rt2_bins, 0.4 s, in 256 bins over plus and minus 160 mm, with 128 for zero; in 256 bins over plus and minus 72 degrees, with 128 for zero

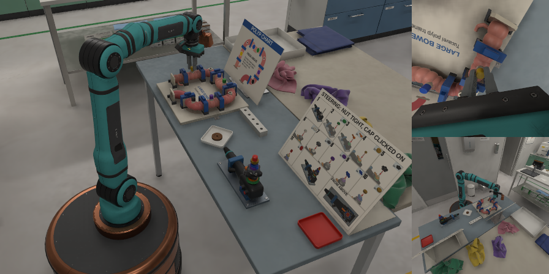R 637 161 942, 0 1 -100, -31 95 0, 17. Base. Camera -420 -1108 1848, 52 58 -63, 74 -67 0

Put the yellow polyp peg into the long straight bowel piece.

0 128 128 126 128 128 128 255 128 128 128
